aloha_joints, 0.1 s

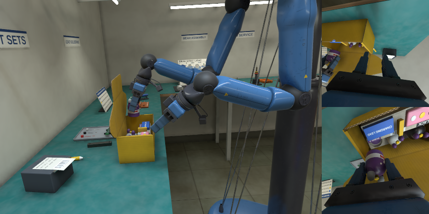R joints -17 18 95 -8 -92 22, 603 -91 170, 39 -3 -92, 12 99 2, 55. L joints 8 -14 123 22 -67 -29, 494 196 177, 70 -25 -67, 34 94 0, 40. Torso joints 753. Base. Camera 489 912 449, -1 -96 -28, -100 3 -6
[0.140, -0.242, 2.153, 0.387, -1.165, -0.501, 0.42, -0.293, 0.322, 1.655, -0.141, -1.602, 0.389, 0.58, 0.753, 0.000, 0.000, 0.000]

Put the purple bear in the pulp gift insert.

[0.139, -0.245, 2.156, 0.387, -1.164, -0.501, 0.42, -0.307, 0.367, 1.555, -0.131, -1.593, 0.385, 0.52, 0.753, 0.000, 0.000, 0.000]
